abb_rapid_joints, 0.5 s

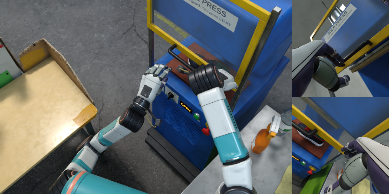R joints 131 4 -81 63 -98 95 -122, 599 75 1196, 0 0 -100, 100 0 0, 93, tips 15 -10 122, 21 103 119, 4 105 123, -13 105 119, -28 101 98. L joints 36 30 -6 134 -16 -58 38, 588 274 1111, 93 19 -30, -28 -9 -95, 35, tips 15 -23 122, 21 -73 123, 4 -73 123, -12 -73 120, -27 -75 108. Torso joints 272. Camera 93 -156 2013, 35 39 -85, 72 -69 -2
T_ROB_R: MoveAbsJ [130.5,4.4,-81.1,63.2,-98.4,95.3,-121.9], vmax, fine, tool0;
T_ROB_R: g_MoveTo 93.1;
T_ROB_R: Set_thumb [14.8,-9.7,122.0];
T_ROB_R: Set_index [21.3,103.4,119.1];
T_ROB_R: Set_middle [3.9,105.1,122.9];
T_ROB_R: Set_ring [-12.6,105.4,119.5];
T_ROB_R: Set_little [-28.4,101.5,98.4];
T_ROB_L: MoveAbsJ [35.5,29.9,-6.3,134.4,-15.9,-57.6,37.6], vmax, fine, tool0;
T_ROB_L: g_MoveTo 35.1;
T_ROB_L: Set_thumb [14.9,-22.6,121.8];
T_ROB_L: Set_index [21.4,-72.7,123.0];
T_ROB_L: Set_middle [4.2,-72.7,123.1];
T_ROB_L: Set_ring [-12.5,-73.0,119.9];
T_ROB_L: Set_little [-27.5,-74.6,107.6];
Set_torso [271.5];

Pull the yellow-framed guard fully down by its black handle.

T_ROB_L: MoveAbsJ [46.9,36.2,-8.7,126.3,4.7,-53.8,33.8], vmax, fine, tool0;
T_ROB_L: g_MoveTo 35.3;
T_ROB_L: Set_thumb [14.8,-22.9,122.0];
T_ROB_L: Set_index [21.5,-73.4,123.0];
T_ROB_L: Set_middle [4.2,-72.8,123.1];
T_ROB_L: Set_ring [-12.5,-72.5,119.9];
T_ROB_L: Set_little [-27.6,-74.6,108.1];
